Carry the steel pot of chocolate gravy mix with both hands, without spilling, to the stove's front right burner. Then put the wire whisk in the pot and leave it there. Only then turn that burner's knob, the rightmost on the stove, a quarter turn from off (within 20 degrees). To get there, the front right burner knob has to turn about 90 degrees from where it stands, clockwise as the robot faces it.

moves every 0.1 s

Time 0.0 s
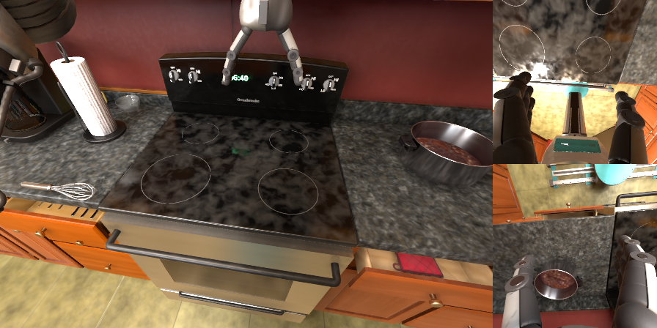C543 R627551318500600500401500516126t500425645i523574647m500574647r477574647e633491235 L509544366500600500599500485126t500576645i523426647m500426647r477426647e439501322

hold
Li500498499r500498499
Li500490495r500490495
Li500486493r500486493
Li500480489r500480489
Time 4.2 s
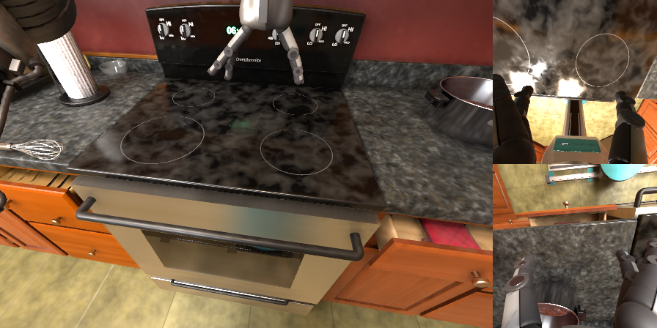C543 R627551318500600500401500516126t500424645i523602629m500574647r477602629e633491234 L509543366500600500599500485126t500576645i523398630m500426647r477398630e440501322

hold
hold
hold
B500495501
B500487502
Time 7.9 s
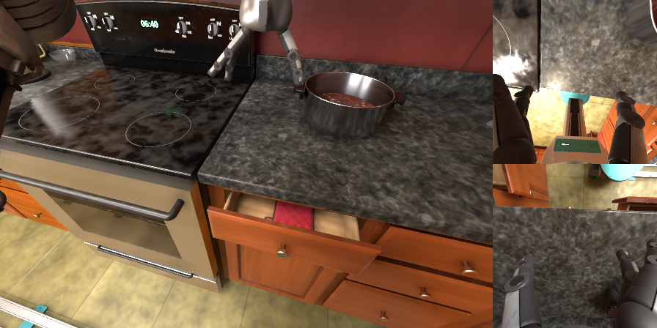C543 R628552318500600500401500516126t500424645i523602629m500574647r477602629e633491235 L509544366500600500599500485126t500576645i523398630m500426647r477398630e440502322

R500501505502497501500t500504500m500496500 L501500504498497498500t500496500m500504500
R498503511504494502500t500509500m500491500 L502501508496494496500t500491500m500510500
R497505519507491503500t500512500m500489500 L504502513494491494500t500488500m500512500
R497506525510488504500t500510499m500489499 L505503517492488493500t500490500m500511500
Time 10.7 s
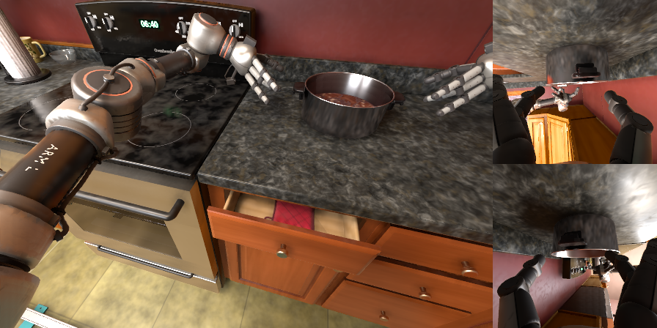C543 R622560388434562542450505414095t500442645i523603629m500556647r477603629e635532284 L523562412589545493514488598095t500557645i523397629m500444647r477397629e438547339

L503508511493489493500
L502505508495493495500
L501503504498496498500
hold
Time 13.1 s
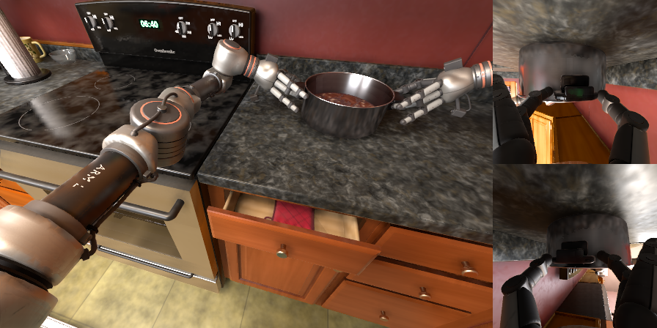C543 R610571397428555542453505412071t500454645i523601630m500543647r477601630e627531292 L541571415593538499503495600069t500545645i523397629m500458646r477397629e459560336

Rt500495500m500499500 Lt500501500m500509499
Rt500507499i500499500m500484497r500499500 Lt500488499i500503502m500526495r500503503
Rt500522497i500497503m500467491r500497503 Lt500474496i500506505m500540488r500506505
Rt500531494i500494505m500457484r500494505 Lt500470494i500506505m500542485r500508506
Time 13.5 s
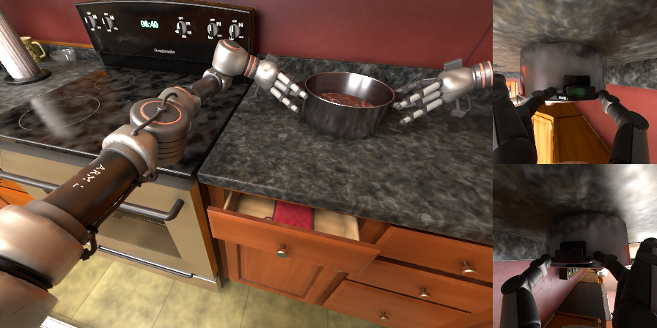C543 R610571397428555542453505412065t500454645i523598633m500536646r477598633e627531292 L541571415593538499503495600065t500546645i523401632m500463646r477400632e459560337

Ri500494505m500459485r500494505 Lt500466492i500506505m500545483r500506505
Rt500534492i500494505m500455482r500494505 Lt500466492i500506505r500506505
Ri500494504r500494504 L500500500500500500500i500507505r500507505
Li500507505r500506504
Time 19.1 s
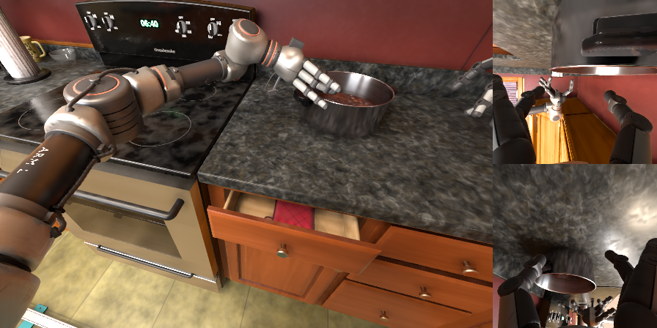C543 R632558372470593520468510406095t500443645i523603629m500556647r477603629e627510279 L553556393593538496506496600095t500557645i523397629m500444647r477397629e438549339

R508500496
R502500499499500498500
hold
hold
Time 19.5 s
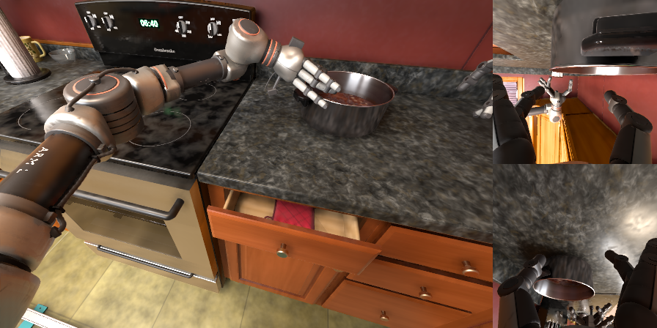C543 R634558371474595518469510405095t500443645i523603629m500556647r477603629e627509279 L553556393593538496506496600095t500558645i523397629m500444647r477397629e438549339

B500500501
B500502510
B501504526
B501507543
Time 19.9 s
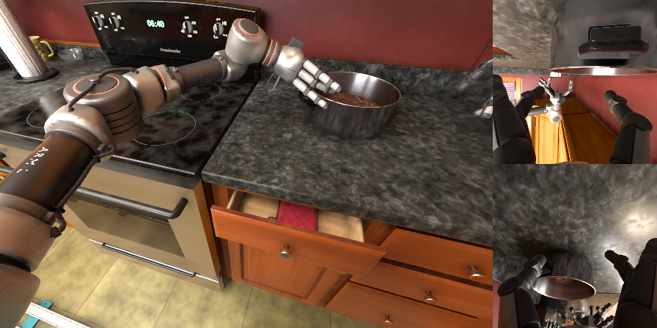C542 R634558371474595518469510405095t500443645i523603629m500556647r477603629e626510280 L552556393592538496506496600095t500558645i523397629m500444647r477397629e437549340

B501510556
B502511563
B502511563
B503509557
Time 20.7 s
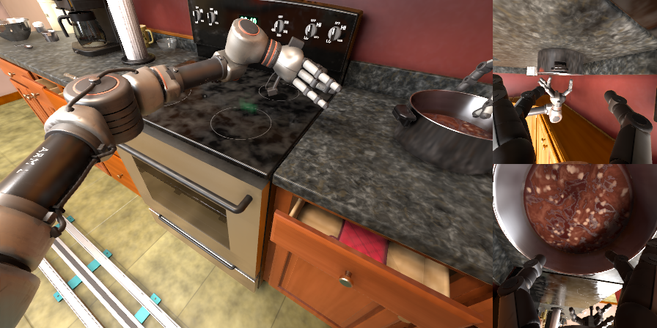C543 R634558371475595518469510405095t500443645i523603629m500556647r477603629e627509279 L553556393593537496506496600096t500558645i523397629m500444647r477397629e438549339

hold
hold
hold
hold
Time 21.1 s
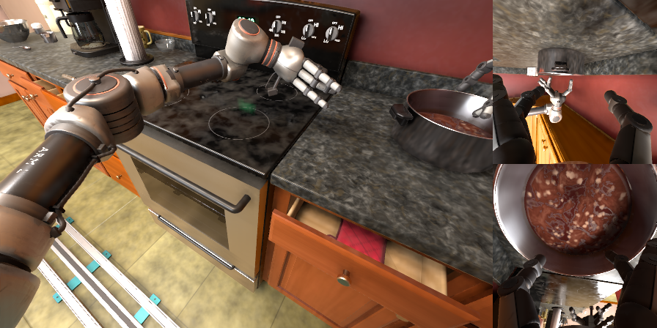C543 R634558371474595518469510405095t500443645i523603629m500556647r477603629e626509279 L553556393592538496506496600096t500558645i523397629m500444647r477397629e437549339

hold
hold
R505500499499500498500 L506502498
R511499498498499494500 L513503494
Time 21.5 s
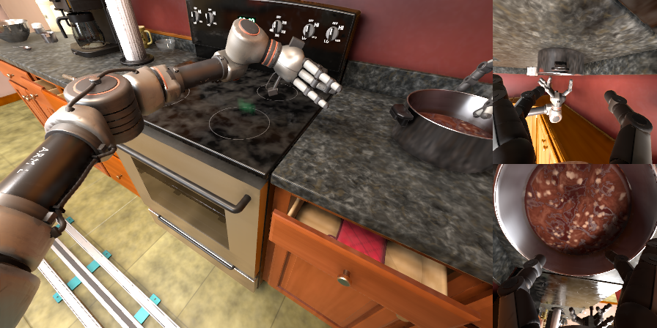C543 R634558371475595518469510405095t500443645i523603629m500556647r477603629e626509280 L553557392593538496506496600096t500558645i523397629m500444647r477397629e438549339

R519499497497498490500 L525506488499501500500
R526499495495497487500e495505510 L536509484499502500500
R531499495494497485500e496510511 L545511481499502500500
R532499495494497484500e498512511 L548512479499502500500
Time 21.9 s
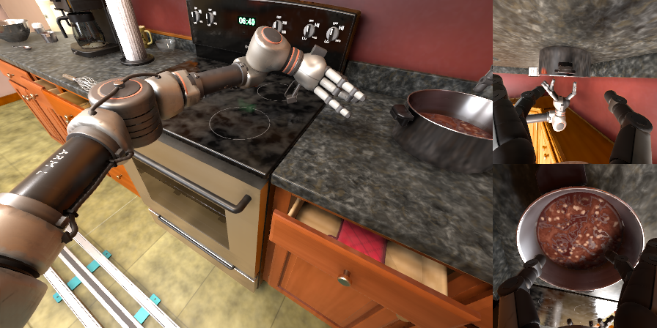C543 R645557369492599511475508404095t500443645i523603629m500556647r477603629e624511283 L568560386592538493508498600096t500558645i523397629m500444647r477397629e449551338

R531499495494497484500e498512510 L545511479
R531498494495497484500e499510509 L540509482499501500500
R530498495495497484500e498509508 L529507487
R529499495495497485500e498507507 L518504492
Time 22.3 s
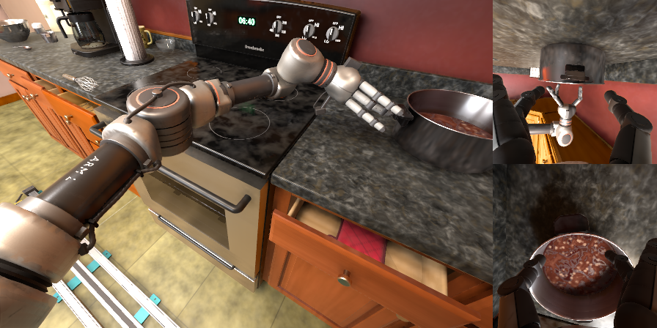C543 R659557366515599503481506402095t500443645i523603629m500556647r477603629e624516287 L585564378592538490511499599096t500558645i523397629m500444647r477397629e463553335

R521499497495498488500e497506505 L508502497500500500500
R513498498497499491500e498503503
R507499499e499500501
hold
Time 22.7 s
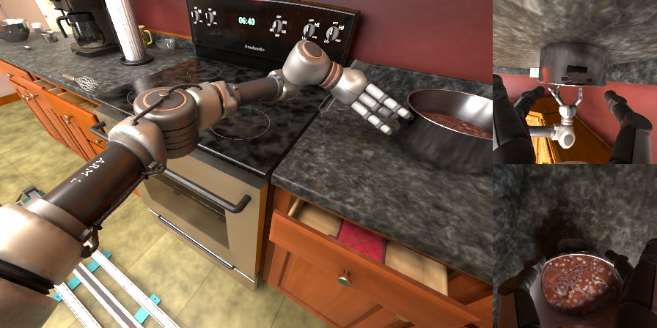C543 R667556365527596499484504401095t500443645i523603629m500556647r477603629e623518289 L587565377592538490511499599096t500558645i523397629m500444647r477397629e465553335

R500500500
hold
hold
R501504501499500500500t500503500m500499500 L503501500500501500500t500496500m500502500
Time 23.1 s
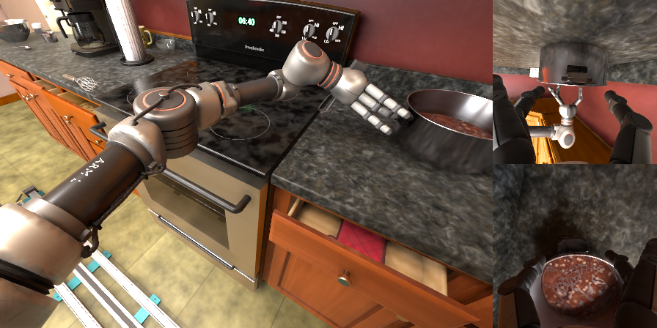C543 R667557365527596499484504401095t500443645i523603629m500556647r477603629e623518289 L587565377592538490511499599096t500558645i523397629m500444647r477397629e465553335

R502509501t500504500m500496500 L509503500t500495500m500505500
R503515501498499501500 L517508500499501500500
R505520501498499501500m500496500 L522510499499502500500t500494500i500502502m500510500r500502501
R505522501498500501500t500502500m500496500 L524510498t500501500i500501500m500501500r500500499
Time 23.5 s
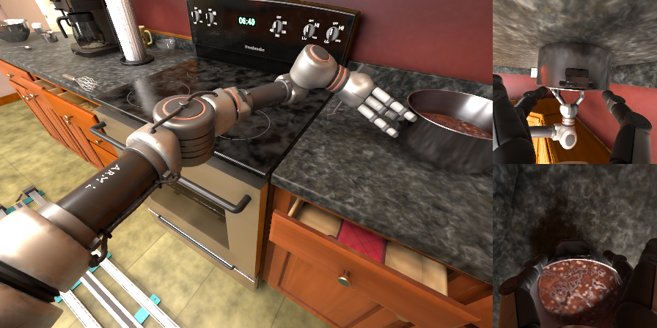C543 R668562365527596497485501401088t500446645i523603629m500552647r477603629e624521290 L593567377592537488513500599085t500553645i523397629m500450647r477398630e476556331

R505520500t500511500i500497502m500483500r500497502 L522510498t500498500m500506500r500499500
R504515499t500499500i500499500m500500499r500499500 L516508498500500500500t500501500m500497500
R502510499t500499500i500501499r500501499 L511504499i500496496
L506501499i500496496e517504488
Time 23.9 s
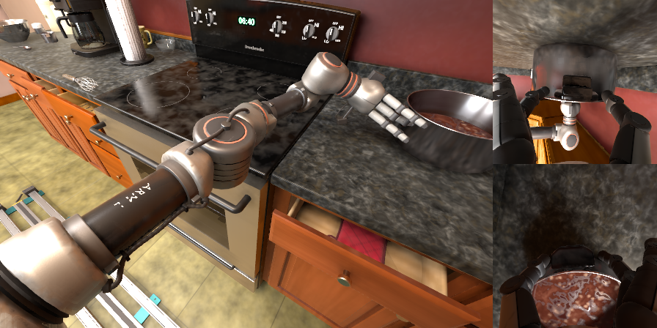C543 R669569365526596496484500401080t500449645i523601630m500547647r477601630e625524290 L600571376592537487514500599084t500553645i523401633m500451647r477397629e492560321

Rm500504500 Le502500499
Lt500499500
Rt500504499m500496500 Lt500496500m500502500
Rt500509499m500490500 Lt500491500m500508500
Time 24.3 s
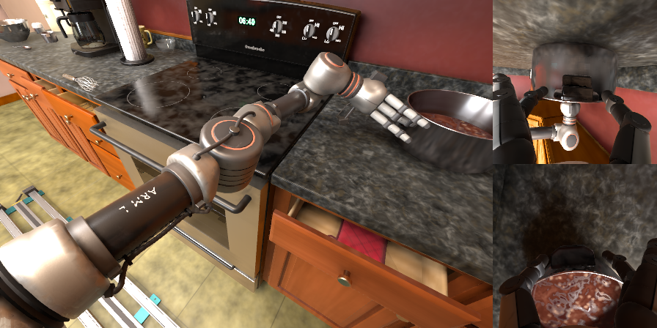C543 R669570365526596496484500401084t500448645i523603629m500550646r477603629e625524290 L601571376592537487514500599085t500552645i523402633m500450647r477398629e493560320

Rt500512499m500488500 Lt500488500i500496496m500512500
Rt500509500m500488500 Lm500512500
R500500500t500495500m500488500 Lt500498500m500512500
Rt500501500i500498502m500491499r500498502 Lt500501500m500507499
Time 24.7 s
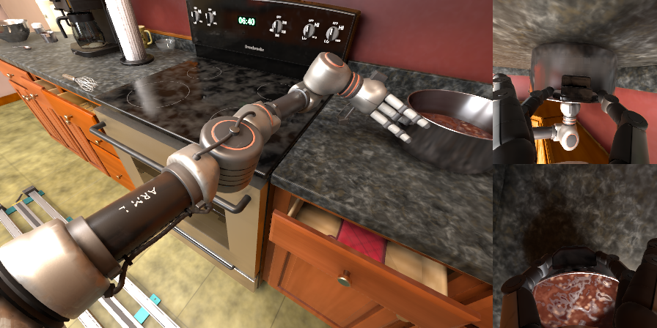C543 R669570365526596496484500401065t500456645i523603629m500539646r477603629e625524290 L601571376592537487514500599067t500544645i523402633m500459647r477398629e493560320

Rt500513499i500495504m500476495r500495504 Lt500488499i500498499m500524495r500504504
Rt500528496i500494505m500462487r500494505 Lt500474496i500502501m500538488r500506505
Rt500529495i500494505m500460485r500494505 L500500501t500470494i500505504m500541485r500506505
Rt500534492i500494505m500455482r500494505 Lt500466492i500506505m500545483r500506505
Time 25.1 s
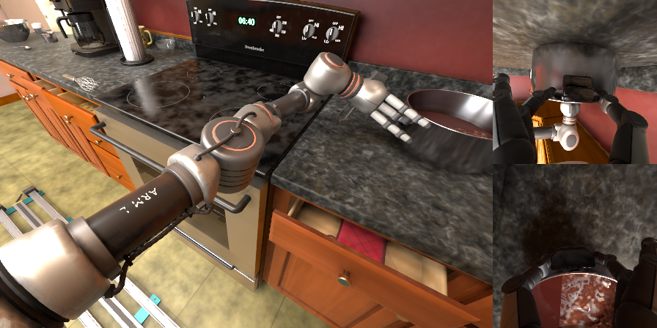C543 R670570365526596496484500401061t500456645i523597633m500535646r477597633e625524290 L601571376592537487514500599063t500544645i523404634m500463646r477403634e493560320

Ri500494505r500494505 Li500507505r500506505
Ri500493505r500493505 Lr500507505
Lr500506504
hold
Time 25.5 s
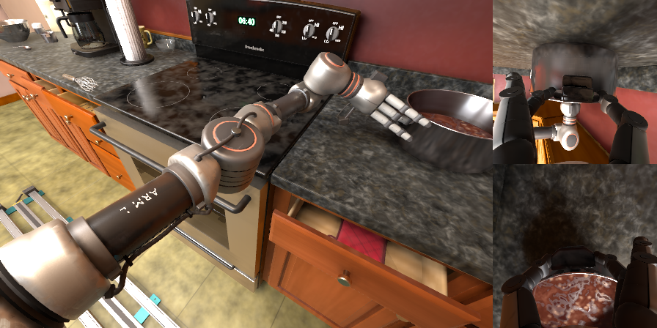C543 R670570365526596496484500401061t500457645i523590639m500535646r477590639e625524290 L601571376592537487514500599063t500544645i523414642m500463646r477410639e493560320

R500499500i500496502r500496502 L500499500i500497498r500505503e495498504
R500497499 L500497500e492496506
R499495499i500496502r500496502 L500495499r500505503e491494507
R499492498i500495503r500495503 L500492498e491492507
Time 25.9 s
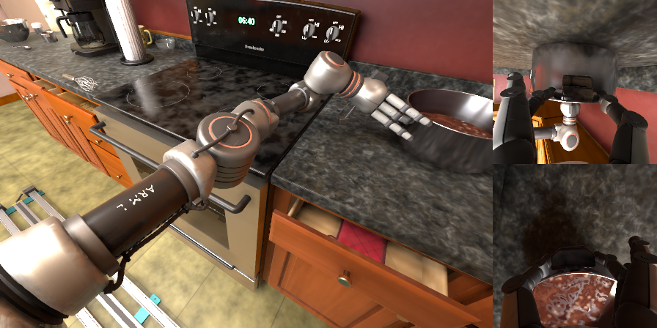C543 R670570365526596495484500401061t500457645i523586641m500535646r477586641e625524290 L601571376592538487514500599063t500544645i523415642m500463646r477414641e490559322

R498489497 L499489497e492491507
R498486496 L498487496e492492505
R497486496 L497488496e495494503
L496488498e498496502
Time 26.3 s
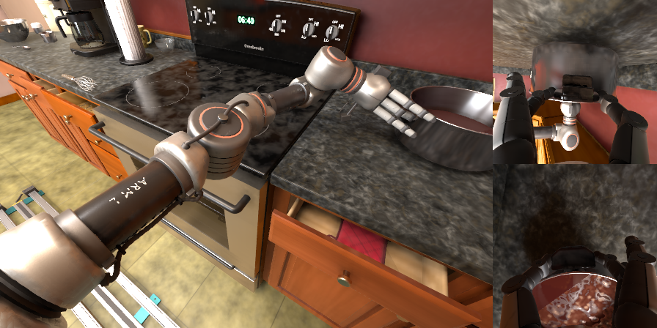C543 R669567364526597495484499401061t500457645i523582644m500535646r477582644e624522289 L601568375592538487514501599063t500543645i523414642m500463646r477416643e487556323

R497489498 Le499498501
hold
hold
hold
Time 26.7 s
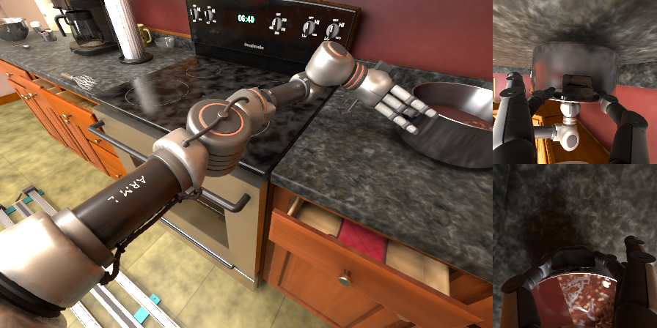C543 R669565364526597495484499401061t500457645i523582644m500535646r477582644e624522289 L601566375592538487514500599063t500543645i523414642m500463646r477416643e487554323

hold
hold
R497493497
R496492496
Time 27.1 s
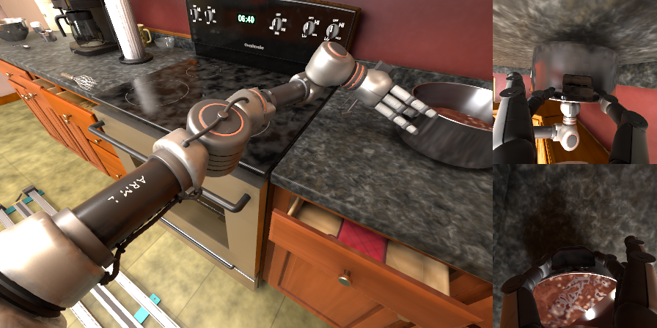C543 R669565364526596495484499401061t500457645i523582644m500535646r477582644e624522289 L601566375592538487514500599063t500543645i523414642m500463646r477416643e487554323

hold
R496493497 L498495498500499499500
hold
hold
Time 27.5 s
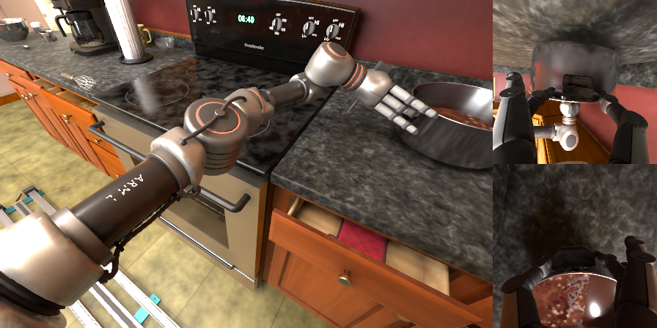C543 R669564363526596495484499401061t500457645i523582644m500535646r477582644e624521289 L600565375592537487514501599063t500543645i523414642m500463646r477416643e486554324

R496491497e503492496 L498493497
R496488495e503489494 L497490496
R493482493e502488492 L495485493
R490479490e502487489 L492482491
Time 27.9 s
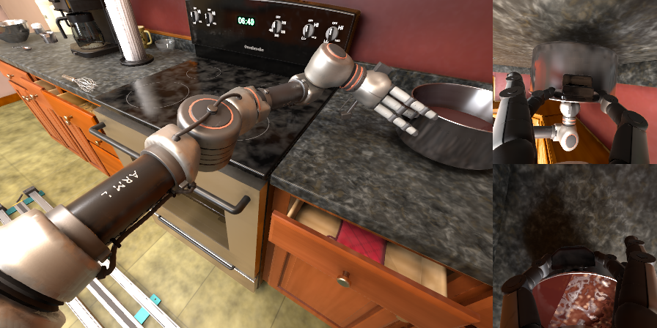C543 R669564362526596495484499401061t500457645i523582644m500535646r477582644e625520287 L600566374592538487514501599063t500543645i523414642m500463646r477416643e482553326

R484478488e504481483 L485480490
R477480486e505478480 L478483487
R468485485e506478477 L470486486
R462490485e505480478 L463492486
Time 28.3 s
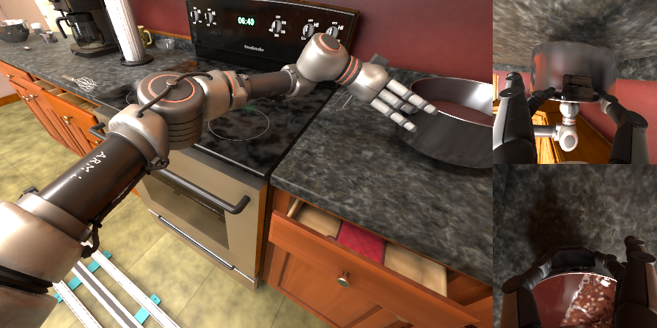C543 R660559357526596495484500401061t500457645i523582644m500535646r477582644e628511279 L592560369592538487514501599063t500543645i523414642m500463646r477416643e466546333

R458493485e503483480 L459495486500500499500
R457494485e502485482 L458495486
R461494486e501487486 L461495487
R465494487500500501500e499489490 L466495488
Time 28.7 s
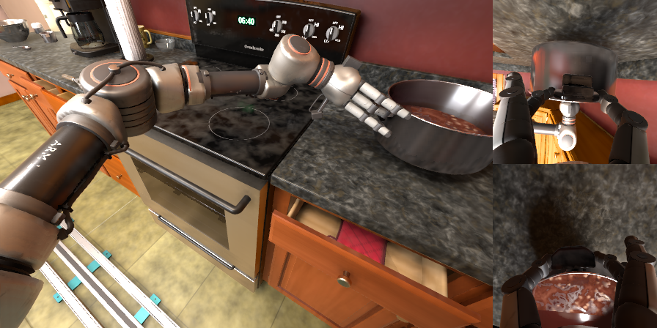C543 R644558352527596496484500401061t500457645i523582644m500535646r477582644e629505271 L575560364592537487514500599063t500543645i523414642m500463646r477416643e445543337

R472494489 L473496490
R478494491 L479496493501500500500
R485495494 L486496495
R490495496 L491496496500500500500
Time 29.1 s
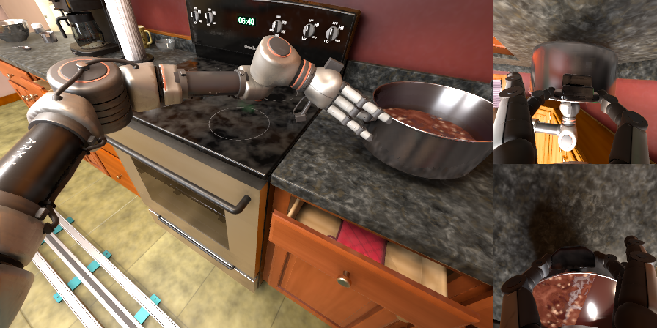C543 R635558349526596495483500401061t500457645i523582644m500535646r477582644e629502268 L566560361592537486515500599063t500543645i523414642m500463646r477416643e434542338

R494495497 L495496497
hold
hold
R498494498
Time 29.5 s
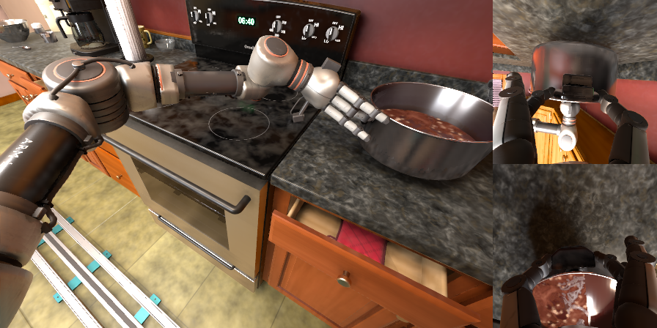C543 R634558348526597495483499401061t500457645i523582644m500535646r477582644e628502268 L565560361592537486515500599063t500543645i523414642m500463646r477416643e433542338

hold
B502504499
B505511498
B509519496
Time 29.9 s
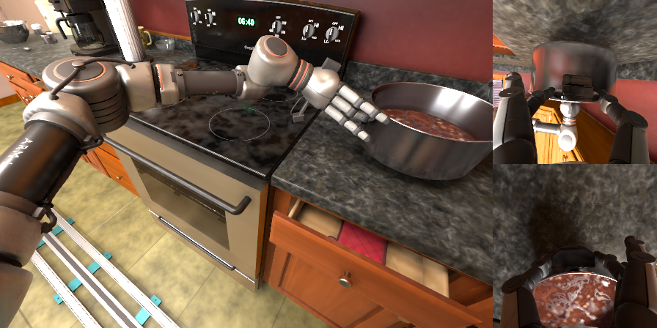C543 R634558348525597495483499401061t500457645i523582644m500535646r477582644e628502269 L565560361592538486515500599063t500543645i523413642m500463646r477416643e433542338

B512527494
B515534493
B518540492
B520546490
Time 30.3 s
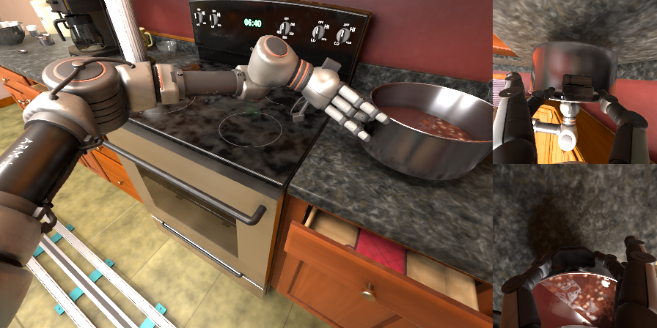C543 R634558348525597495483499401061t500457645i523582644m500535646r477582644e628502268 L565560361592538486515500599063t500543645i523413642m500463646r477416643e433542338

B521552489
B523557488
B524560487
B524563487
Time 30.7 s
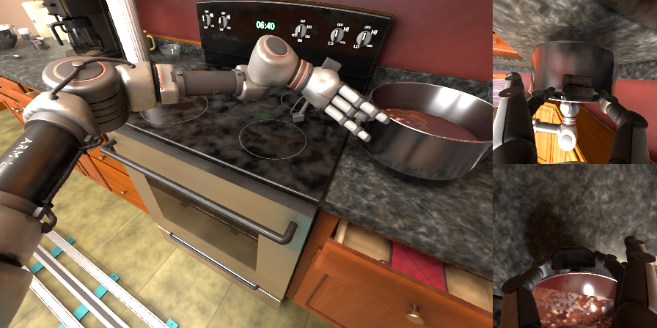C543 R634558348526597495483499401061t500457645i523582644m500535646r477582644e628502268 L565560361592538486515500599063t500543645i523413642m500463646r477416643e433542338

B525565487
B524566486
B523566486
B522564487
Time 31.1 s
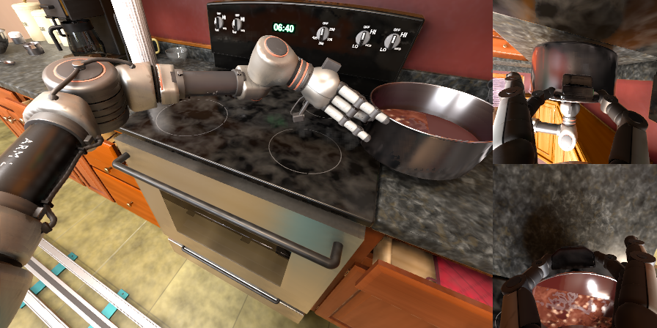C543 R634558348526597495483499401061t500457645i523582644m500535646r477582644e625502269 L565560361592537486515500599063t500543645i523413642m500463646r477416643e431542340

B520562487
B519559488
B517555489
B515550490
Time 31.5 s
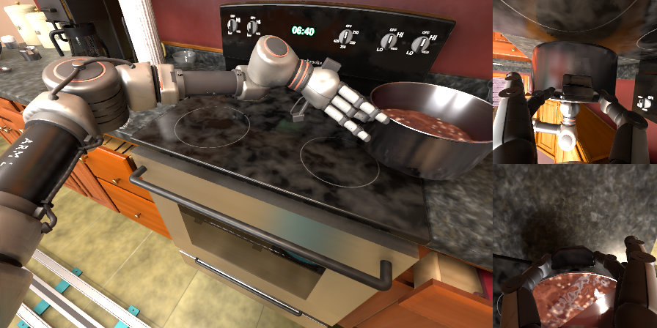C543 R634558348526597495483499401061t500457645i523582644m500535646r477582644e629502268 L565560361592537486515500599063t500543645i523413641m500463646r477416643e434542337

B513543491
B510537492
B508530494
B506522495
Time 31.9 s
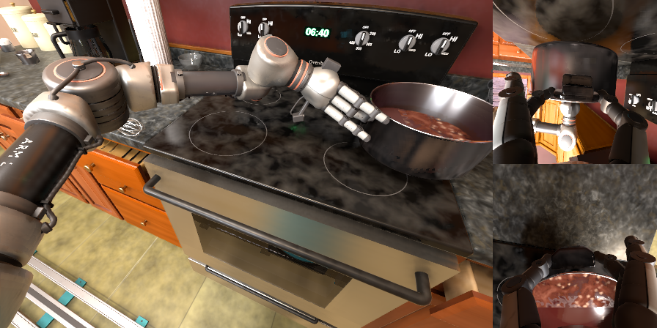C543 R634558348526596495483499401061t500457645i523582644m500535646r477582644e629502268 L565560361592537486515500599063t500543645i523413641m500463646r477416643e434542338

B504514497
hold
hold
hold
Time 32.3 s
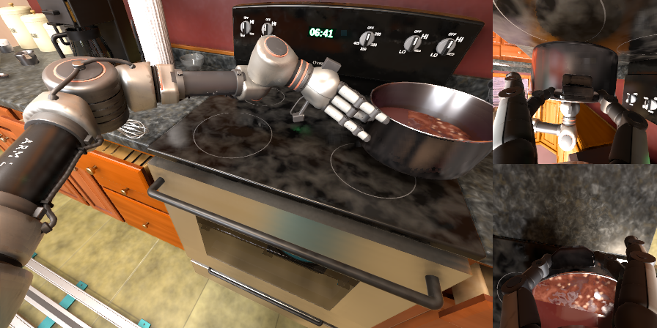C543 R634558348526597495483499401061t500457645i523582644m500535646r477582644e629502268 L565560361592537486515500599063t500543645i523413641m500463646r477416643e433542338

hold
hold
hold
hold
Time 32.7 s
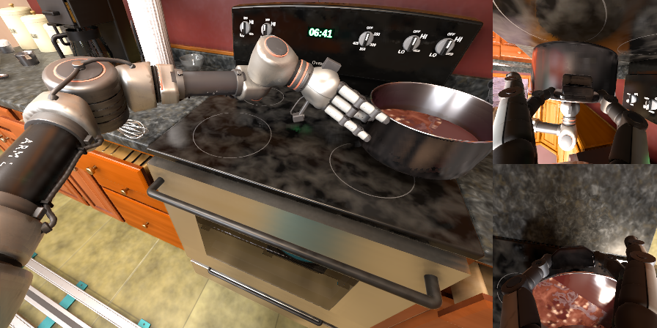C543 R634558348526597495483499401061t500457645i523582644m500535646r477582644e629502268 L565560361592537486515500599063t500543645i523413641m500463646r477416643e433542338

hold
R495495497 L495496497
R491495495 L491496496
R485494493500500500500 L485496494
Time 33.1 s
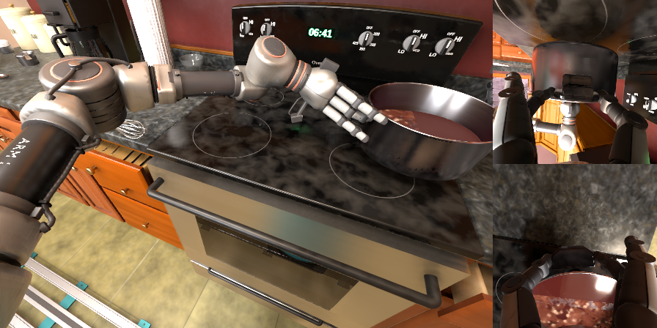C543 R633558348526597495483499401061t500457645i523582644m500535646r477582644e628502268 L564560360592538486515500599063t500543645i523413641m500463646r477416643e431542338

R479493491 L479496492
R471494489 L472496490500500500500
R466494487501500500500 L466496489
R463495485 L463496488500501499500
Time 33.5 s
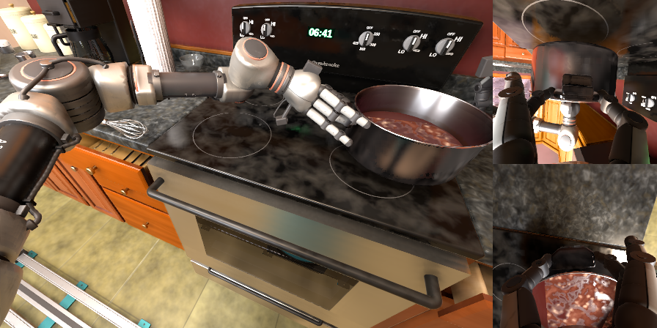C543 R621558344525597495483499401061t500457645i523582644m500535646r477582644e627499266 L553560357591538486515500599063t500543645i523413641m500463646r477416643e420542336

R464496485500501500500e499498499 L465497488
R472503489e504507503 L473505490
R483511493e505508504 L483513493500500500500
R493515496 L493517496
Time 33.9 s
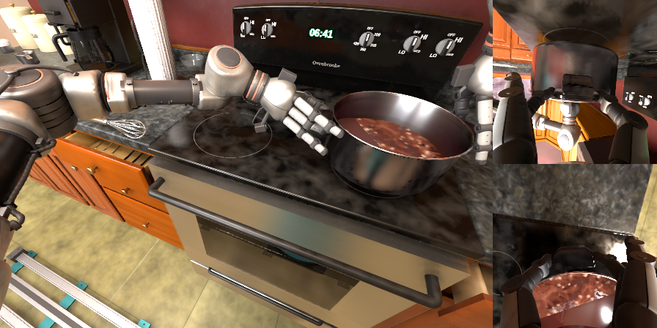C543 R611560340526596495482499402061t500457645i523582644m500535646r477582644e628500267 L543562353592537485516500599063t500543645i523413641m500463646r477416643e409544334

R497514498 L498514498
R498509498 L499510498
R498504498 L498506498
R498501498 L498504498
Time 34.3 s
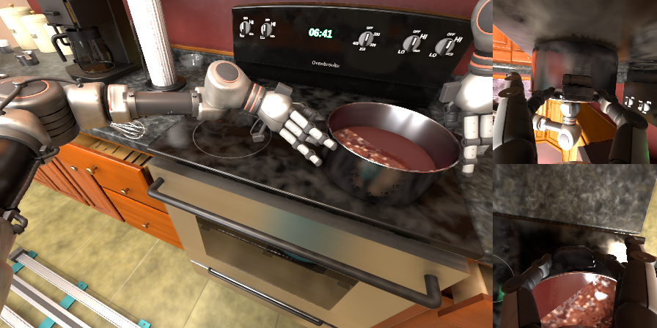C543 R610568340525597494482499402061t500457645i523582644m500535646r477582644e629502267 L541570353591537484517500599063t500543645i523413641m500463646r477416643e408549334

R498500498 L499502498
L499501499
R499497499 L499501499
hold
